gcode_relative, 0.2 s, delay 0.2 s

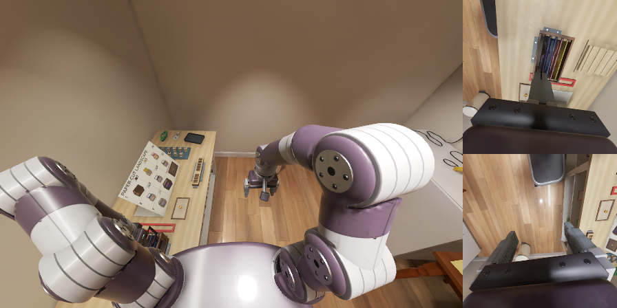R 322 -136 426, 0 0 -100, 0 100 0, 94. L 210 360 253, 0 1 -100, 9 100 1, 1. Base. Camera 20 -5 989, 68 -4 -73, -6 -100 0

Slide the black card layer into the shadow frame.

T2 G91 G1 X-0.6 Y0.3 Z-6.8 A-0.6 B-0.1 C0.0 S0.0
